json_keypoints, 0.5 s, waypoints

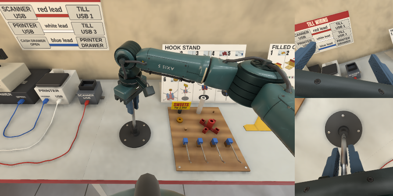R 478 53 163, 0 1 -100, -82 57 0, 19. L 387 362 446, 98 -18 -7, -19 -88 -44, 110. Base. Head 0 42. Camera 113 0 543, 74 0 -67, 0 -100 0
{"right": {"points": [477.8, 51.6, 283.2, 494.5, 41.9, 163.1, 462.2, 64.4, 163.3]}, "left": {"points": [269.7, 383.3, 454.3, 375.1, 304.8, 417.6, 399.8, 419.2, 474.2]}, "base": [0.0, 0.0, 0.000], "head": [0.001, 0.733]}

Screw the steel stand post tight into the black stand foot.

{"right": {"points": [477.8, 51.6, 283.3, 486.7, 47.6, 163.3, 470.3, 58.9, 163.3]}, "left": {"points": [269.6, 383.6, 454.2, 375.0, 305.0, 417.5, 399.8, 419.4, 474.1]}, "base": [-0.1, -0.1, 0.000], "head": [0.003, 0.731]}
